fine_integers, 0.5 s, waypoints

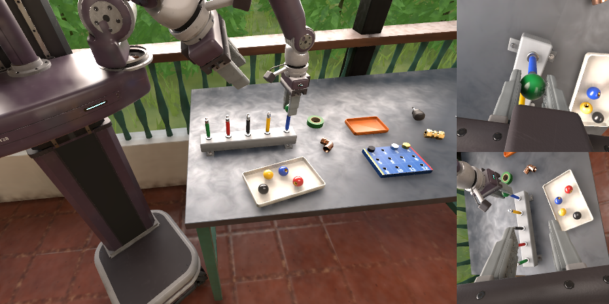R 344 309 381, 5 63 -77, 76 -52 -38, 41. L 276 596 136, 1 0 -100, 87 -48 1, 31. Camera 682 6 588, -58 45 -68, 65 76 -4
34373,30872,38107,-22795,-10383,-4335,4141,27559,59601,13649,27053,15945,149,3108

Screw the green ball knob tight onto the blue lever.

34341,30940,38098,-22801,-10389,-4339,4141,27485,59823,13626,31441,-558,88,2824
